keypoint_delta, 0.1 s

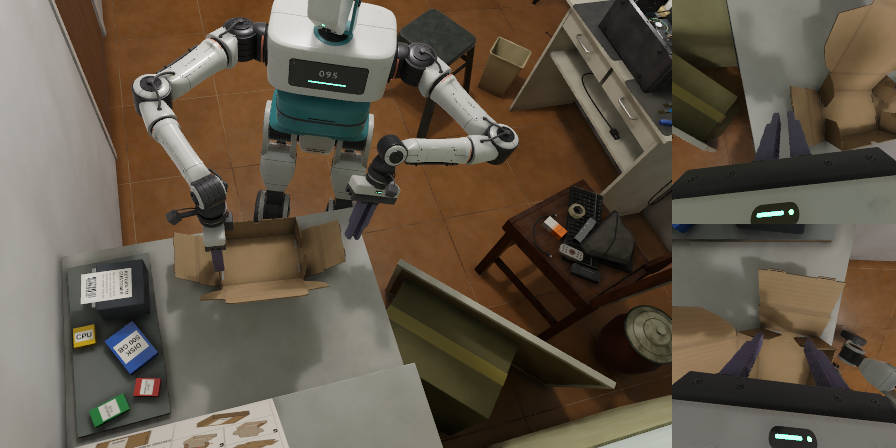R -154 1222 584, 1 100 -7, -17 7 98, 74. L 193 1210 655, -24 86 -44, -92 -35 -18, 14. Base. Camera 2144, 11 87 49, 99 -12 0

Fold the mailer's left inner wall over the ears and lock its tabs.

R499508501501500498500499507 L493533498490493497489496495 B500500500
